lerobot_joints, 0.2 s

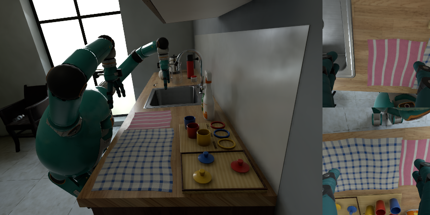R joints 155 73 -70 121 141 -101 2, 281 -125 225, -1 1 -100, 2 100 1, 126, tips 0 -74 146, 12 73 147, -12 73 147. L joints 152 72 -96 92 -57 100 -39, 488 201 194, 0 0 -100, 0 -100 0, 126, tips 0 75 145, 12 -74 147, -12 -74 147. Torso joints 378. Base. Camera 563 -848 456, -11 92 -37, 99 7 -11
{"right_j1.pos": 154.7, "right_j2.pos": 72.5, "right_j3.pos": -69.9, "right_j4.pos": 121.3, "right_j5.pos": 141.4, "right_j6.pos": -101.4, "right_j7.pos": 2.3, "right_grip.pos": 100, "right_thumb_x.pos": 0.0, "right_thumb_y.pos": -74.1, "right_thumb_z.pos": 145.7, "right_index_x.pos": 11.5, "right_index_y.pos": 72.8, "right_index_z.pos": 146.8, "right_middle_x.pos": -11.5, "right_middle_y.pos": 72.8, "right_middle_z.pos": 146.8, "left_j1.pos": 152.1, "left_j2.pos": 71.7, "left_j3.pos": -96.4, "left_j4.pos": 91.9, "left_j5.pos": -57.1, "left_j6.pos": 100.4, "left_j7.pos": -38.7, "left_grip.pos": 100, "left_thumb_x.pos": 0.0, "left_thumb_y.pos": 75.1, "left_thumb_z.pos": 145.4, "left_index_x.pos": 11.5, "left_index_y.pos": -74.0, "left_index_z.pos": 146.6, "left_middle_x.pos": -11.5, "left_middle_y.pos": -74.0, "left_middle_z.pos": 146.6, "t1.pos": 378.4, "forward.pos": 0.0, "left.pos": 0.0, "turn_left.pos": 0.0}

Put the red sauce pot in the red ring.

{"right_j1.pos": 152.2, "right_j2.pos": 73.3, "right_j3.pos": -71.8, "right_j4.pos": 119.4, "right_j5.pos": 138.7, "right_j6.pos": -100.6, "right_j7.pos": 4.6, "right_grip.pos": 86, "right_thumb_x.pos": 0.0, "right_thumb_y.pos": -62.9, "right_thumb_z.pos": 145.6, "right_index_x.pos": 11.5, "right_index_y.pos": 62.6, "right_index_z.pos": 146.8, "right_middle_x.pos": -11.5, "right_middle_y.pos": 62.6, "right_middle_z.pos": 146.8, "left_j1.pos": 152.1, "left_j2.pos": 71.6, "left_j3.pos": -96.4, "left_j4.pos": 91.8, "left_j5.pos": -57.1, "left_j6.pos": 100.4, "left_j7.pos": -38.7, "left_grip.pos": 100, "left_thumb_x.pos": 0.0, "left_thumb_y.pos": 75.1, "left_thumb_z.pos": 145.4, "left_index_x.pos": 11.5, "left_index_y.pos": -74.0, "left_index_z.pos": 146.6, "left_middle_x.pos": -11.5, "left_middle_y.pos": -74.0, "left_middle_z.pos": 146.6, "t1.pos": 378.4, "forward.pos": 0.0, "left.pos": 0.0, "turn_left.pos": 0.0}
